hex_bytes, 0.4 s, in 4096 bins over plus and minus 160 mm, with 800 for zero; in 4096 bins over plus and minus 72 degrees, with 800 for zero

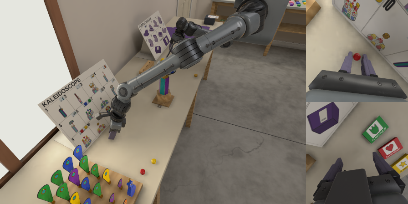R 178 685 1403, -11 98 15, 84 1 55, 94. L -215 758 598, -34 94 -4, -13 0 99, 29. Base. Camera 778, 0 67 74, 100 1 0

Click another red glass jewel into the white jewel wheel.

80080080080080080000080C80A7C77FD7FF807FEA800800800
